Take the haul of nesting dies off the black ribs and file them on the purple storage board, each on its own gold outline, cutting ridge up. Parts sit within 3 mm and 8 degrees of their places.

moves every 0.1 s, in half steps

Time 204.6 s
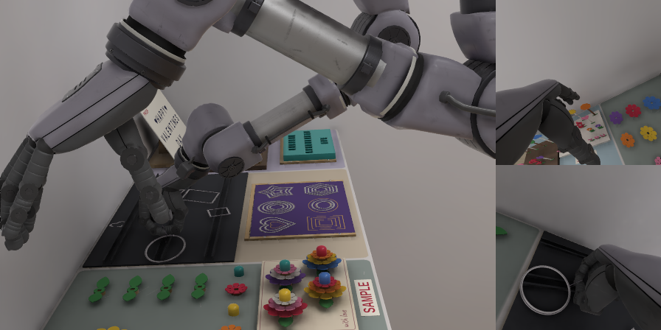C517 R454623543499600496410501543000t514543608i521546609m505544568r489541560l473538555e550540532 L462554392500600500599500512096t515512623i526395624m505394625r484394622l460398603e556541412

R500498506t503509495i499492493m500500497l500501498
Rm500500497r500501497l500501498
Ri499492493m500501497r500501498l500501498
R501498509l500501498
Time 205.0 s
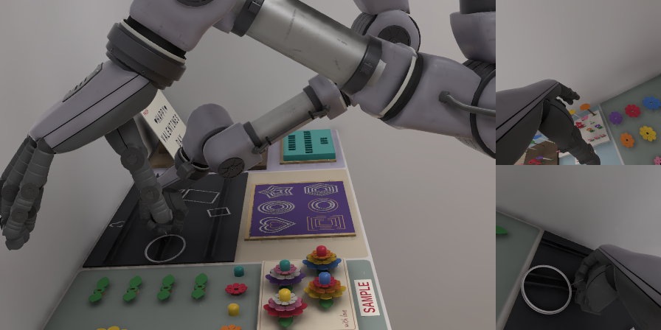C517 R455623543500600497410501543000t513546606i521543607m505544563r488542557l472539552e550540531 L462554392500600500599500512096t515512623i526395624m505394625r484394622l460398603e556541412

Rr500501499
Rt504507497l500501499
Ri500495496
R499496510500496500500
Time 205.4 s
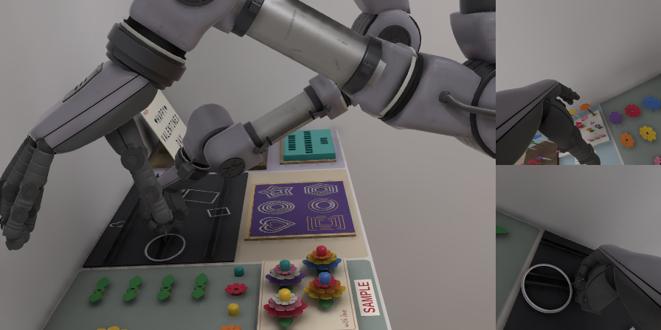C517 R455623543500600497410501543000t513547606i520542606m505545563r488543556l472540551e551540531 L462554392500600500599500512096t515512623i526395624m505394625r484394622l460398603e556541412

R499496510500490500500
R498496512500484500500
R498496512500478500500
R498498512500476500500
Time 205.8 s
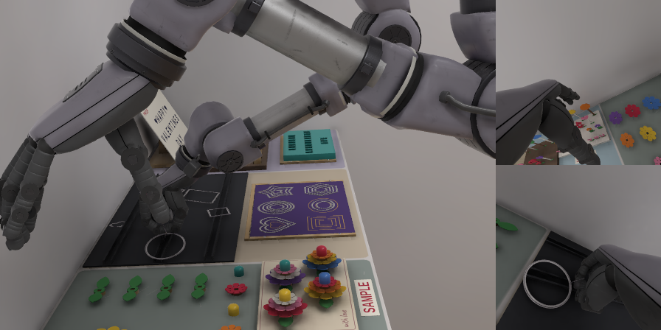C517 R455623543500600497405501530000t513548605i520541606m505545563r488543556l472540551e551540533 L462554392500600500599500512096t515512623i526395624m505394625r484394622l460398603e556541412

R498498514500478500500
R498496514500484500500
R500496515500492500500
R500496515500496500500
